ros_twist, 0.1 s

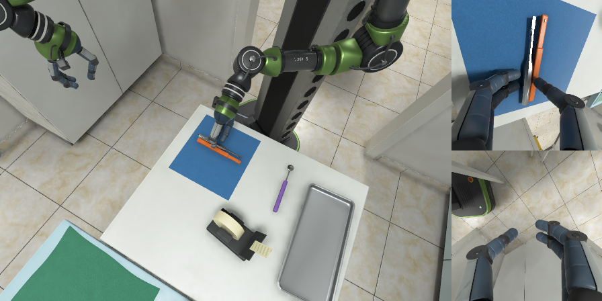R 678 -64 141, 0 0 -100, 100 0 0, 29, tips 0 -23 145, 12 22 146, -12 22 146. L 409 222 23, 34 20 -92, 78 48 40, 22, tips 0 20 145, 12 -19 146, -12 -19 147. Base. Camera 603 524 669, -27 -36 -89, -86 50 7

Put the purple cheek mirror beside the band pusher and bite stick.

right_twist: {linear: {x: 0.000, y: 0.000, z: 0.000}, angular: {x: 0.00, y: 0.00, z: 0.00}}
right_gripper: {position: 0.029}
right_thumb: {thumb_x: 0.000, thumb_y: 0.000, thumb_z: 0.000}
right_index: {index_x: 0.000, index_y: 0.000, index_z: 0.000}
right_middle: {middle_x: 0.000, middle_y: 0.000, middle_z: 0.000}
left_twist: {linear: {x: -0.009, y: -0.002, z: 0.043}, angular: {x: 0.00, y: 0.00, z: 0.00}}
left_gripper: {position: 0.022}
left_thumb: {thumb_x: 0.000, thumb_y: 0.000, thumb_z: 0.000}
left_index: {index_x: 0.000, index_y: 0.000, index_z: 0.000}
left_middle: {middle_x: 0.000, middle_y: 0.000, middle_z: 0.000}
cmd_vel: {linear: {x: 0.000, y: 0.000}, angular: {z: 0.00}}
